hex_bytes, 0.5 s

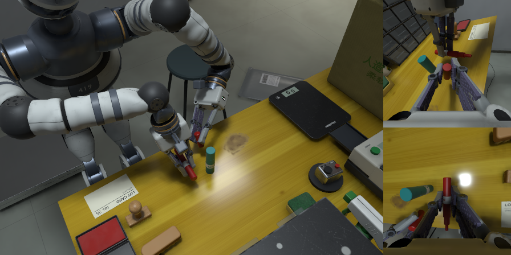R -33 699 472, 27 96 -12, -87 19 -46, 16. L 1 689 557, -32 43 -84, -80 36 48, 16. Camera 1516, -2 76 65, 100 3 0

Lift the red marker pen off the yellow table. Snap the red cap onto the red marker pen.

8378177CE9C47D0932FCF8AD9017D381194AC68FCD
